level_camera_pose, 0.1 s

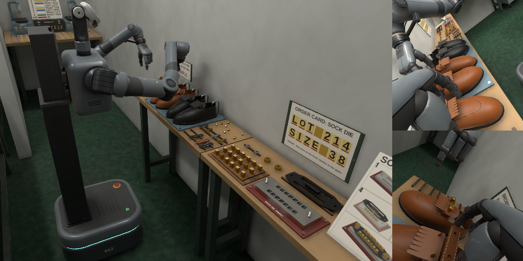R -117 574 1739, 0 100 1, -38 0 93, 46, tips 18 4 124, 27 88 125, 6 45 64, -14 42 56. L -310 549 1859, 2 100 0, -64 1 77, 45, tips 17 -4 124, 27 -88 125, 6 -44 75, -13 -40 66. Base. Camera 1485, 2 48 88, 100 -3 0
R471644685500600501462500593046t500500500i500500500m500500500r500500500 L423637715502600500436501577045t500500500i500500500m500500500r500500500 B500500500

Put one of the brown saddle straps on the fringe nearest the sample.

R471645685500600501462499592031t502518500i499484499
